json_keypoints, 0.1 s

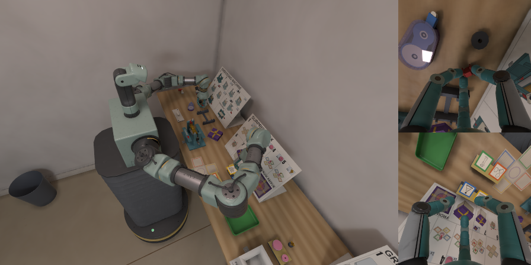R 463 -338 221, 0 0 -100, 0 100 0, 44, tips 0 -30 146, 26 15 147, -26 15 147. L 562 384 25, 0 0 -100, 73 68 0, 15, tips 0 24 148, 9 -8 148, -9 -8 148. Base. Camera 40 -667 1008, 29 60 -75, 92 -39 4
{"right": {"points": [462.6, -338.2, 340.8, 462.6, -370.4, 220.9, 462.7, -306.6, 220.7], "thumb": [0.0, -30.0, 146.4], "index": [25.7, 15.1, 146.6], "middle": [-25.8, 15.1, 146.7]}, "left": {"points": [562.0, 383.8, 145.0, 575.3, 396.2, 25.0, 549.4, 372.2, 24.9], "thumb": [0.0, 23.7, 148.1], "index": [8.6, -7.7, 147.9], "middle": [-8.9, -7.7, 147.8]}, "base": [0.0, 0.0, 0.000]}

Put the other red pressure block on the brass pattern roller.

{"right": {"points": [462.9, -338.0, 340.8, 462.9, -370.3, 220.9, 462.9, -306.3, 220.7], "thumb": [0.0, -29.5, 146.5], "index": [26.1, 15.3, 146.7], "middle": [-26.1, 15.3, 146.8]}, "left": {"points": [562.2, 384.0, 143.8, 569.9, 391.2, 23.9, 555.0, 377.4, 23.8], "thumb": [0.0, 6.2, 140.5], "index": [7.8, 5.9, 144.8], "middle": [-8.8, 5.8, 144.8]}}
